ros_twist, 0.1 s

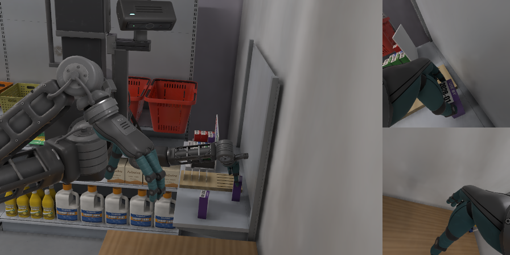R 174 -491 564, 1 0 -100, 87 -49 1, 96, tips 15 -12 123, 21 106 124, 4 106 125, -13 107 122. L 588 333 97, 27 -6 -96, -22 -98 0, 35, tips 15 -11 125, 15 -78 125, 7 -44 74, -10 -40 66. Base. Camera 211 -1143 953, 9 92 -38, 99 -7 7

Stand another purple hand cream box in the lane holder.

right_twist: {linear: {x: 0.000, y: 0.000, z: 0.000}, angular: {x: 0.00, y: 0.00, z: 0.00}}
right_gripper: {position: 0.096}
right_thumb: {thumb_x: 0.000, thumb_y: 0.000, thumb_z: 0.000}
right_index: {index_x: 0.000, index_y: 0.000, index_z: 0.000}
right_middle: {middle_x: 0.000, middle_y: 0.000, middle_z: 0.000}
right_ring: {ring_x: 0.000, ring_y: 0.000, ring_z: 0.000}
left_twist: {linear: {x: 0.000, y: 0.000, z: 0.000}, angular: {x: 0.00, y: 0.00, z: 0.00}}
left_gripper: {position: 0.018}
left_thumb: {thumb_x: 0.005, thumb_y: -0.038, thumb_z: -0.005}
left_index: {index_x: 0.005, index_y: 0.033, index_z: -0.005}
left_middle: {middle_x: 0.000, middle_y: 0.000, middle_z: -0.010}
left_ring: {ring_x: 0.000, ring_y: 0.000, ring_z: -0.016}
cmd_vel: {linear: {x: 0.000, y: 0.000}, angular: {z: 0.00}}
